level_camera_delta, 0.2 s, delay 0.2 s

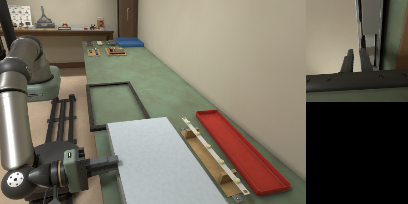R -82 416 393, 95 0 32, 0 100 0, 15. Base. Camera 461, 3 48 88, 100 -6 0

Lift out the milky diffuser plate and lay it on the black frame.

R511500504500500500499 B500500500
